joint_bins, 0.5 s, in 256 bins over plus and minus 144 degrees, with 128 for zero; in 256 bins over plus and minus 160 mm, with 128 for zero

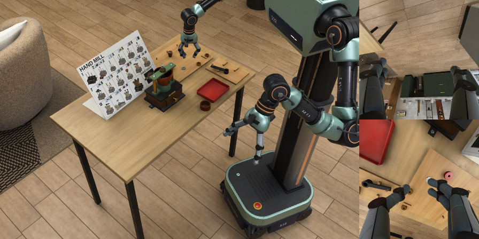R joints -27 59 90 59 -63 32, 296 -538 137, 0 0 -100, 85 -53 0, 36, tips 0 -27 145, 12 26 147, -12 26 147. L joints 7 36 132 31 -108 -58, 469 332 411, 44 8 -89, -18 98 0, 126, tips 0 75 145, 12 -74 147, -12 -74 147. Torso joints 920. Base. Camera 937 993 1382, -24 -64 -73, -93 37 -2

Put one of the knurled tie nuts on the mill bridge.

124 124 118 130 137 108 73 128 128 128 128 128 128 128 128 128 128 128 128 128 128 128 255 128 128 128 128 128 128 128 128 128 128 128 128 128
